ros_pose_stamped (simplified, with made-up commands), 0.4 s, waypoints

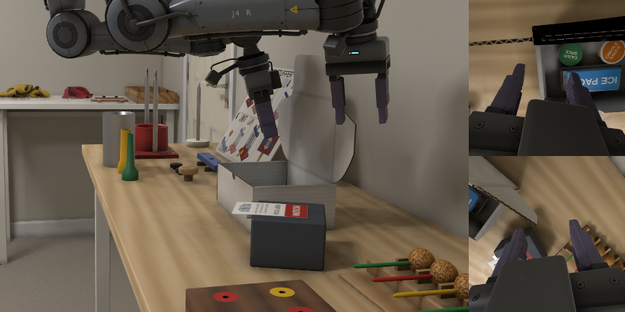R 530 -232 1079, 19 9 -98, 78 -61 10, 58. L 479 71 1017, 27 -4 -96, -25 -97 -3, 58. Base. Camera 29 -1175 1186, 29 94 -17, 96 -29 3
right_pose: {position: {x: 0.5304, y: -0.2317, z: 1.0794}, orientation: {x: 0.892, y: 0.439, z: 0.109, w: 0.000}}
right_gripper: {position: 0.0584}
left_pose: {position: {x: 0.4793, y: 0.0708, z: 1.0170}, orientation: {x: 0.982, y: -0.126, z: 0.137, w: 0.000}}
left_gripper: {position: 0.0576}
base: {forward: 0.0000, left: 0.0000, turn_left: 0.000}

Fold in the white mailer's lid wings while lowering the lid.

right_pose: {position: {x: 0.5304, y: -0.2317, z: 1.0794}, orientation: {x: 0.892, y: 0.439, z: 0.109, w: 0.001}}
left_pose: {position: {x: 0.4708, y: 0.1359, z: 1.0524}, orientation: {x: 0.954, y: -0.274, z: 0.123, w: -0.001}}
base: {forward: 0.0000, left: -0.0003, turn_left: 0.000}
